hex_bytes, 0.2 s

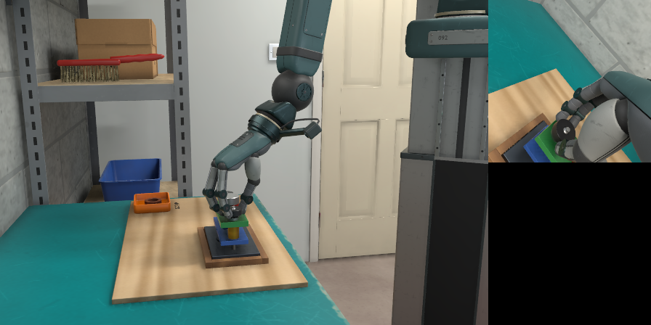R -20 251 802, -6 100 -6, -90 -8 -44, 19, tips 8 29 123, 25 61 125, 7 65 124. Base. Camera 350, 0 21 98, 100 1 0

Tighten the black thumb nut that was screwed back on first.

7F87FE8097E28EC94CF488148037FD800800800800800800800800800
